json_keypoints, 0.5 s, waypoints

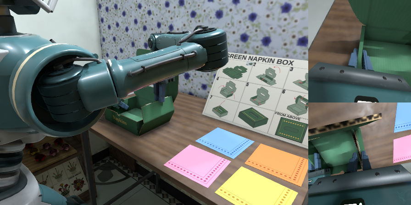R 455 -94 127, 0 -1 -100, -2 -100 1, 14. L 457 130 33, 76 6 -64, -4 -99 -14, 14. Base. Camera -130 -625 421, 67 64 -37, 69 -73 -1
{"right": {"points": [455.1, -92.3, 246.6, 455.8, -76.8, 126.4, 455.1, -110.9, 126.9]}, "left": {"points": [365.5, 123.1, 110.0, 456.4, 113.2, 30.4, 457.8, 146.7, 35.0]}, "base": [0.0, 0.0, 0.000]}

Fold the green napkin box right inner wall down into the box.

{"right": {"points": [453.1, -178.0, 251.6, 453.6, -161.6, 131.5, 452.9, -195.7, 131.7]}, "left": {"points": [365.3, 123.8, 96.2, 458.7, 117.1, 19.7, 459.7, 146.5, 24.2]}, "base": [-0.6, -0.1, 0.000]}
